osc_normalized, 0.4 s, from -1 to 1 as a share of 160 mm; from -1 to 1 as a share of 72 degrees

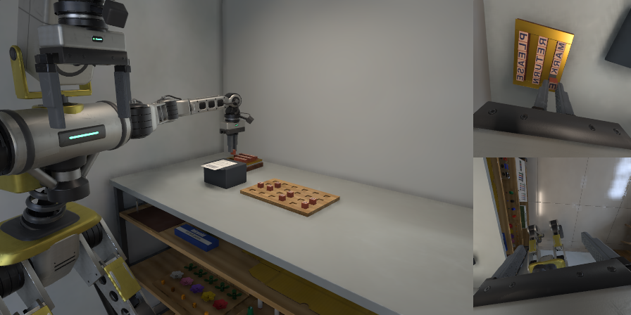R 313 -135 336, 0 0 -100, 0 -100 0, 110. L 97 740 80, 0 0 -100, -27 -96 0, 15. Base. Camera 724 -477 396, -43 87 -25, 89 45 0

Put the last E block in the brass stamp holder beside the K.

[0.000, 0.000, 0.000, 0.000, 0.000, 0.000, -1.00, -0.004, 0.001, -0.028, 0.002, -0.002, -0.006, 1.00, 0.000, 0.000, 0.000]
